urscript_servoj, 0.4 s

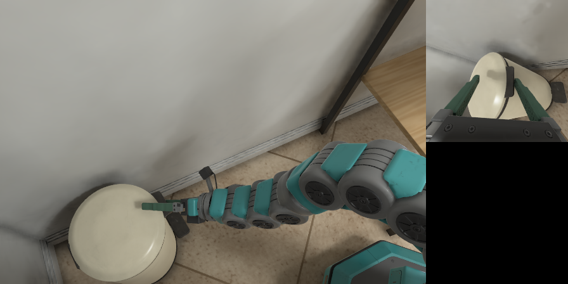R joints 7 15 10 30 -29 -15 -119, 763 -37 382, 87 16 -46, -35 -46 -82, 80. Torso joints 137. Camera 548 133 1258, 15 -40 -90, -94 -34 0
servoj([0.1215, 0.2581, 0.1687, 0.5237, -0.5132, -0.2540, -2.0730])
rq_move(0)
set_torso([0.137])

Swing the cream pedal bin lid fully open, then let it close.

servoj([0.2130, 0.2231, 0.1548, 0.5770, -0.5196, -0.2816, -2.1283])
set_torso([0.136])
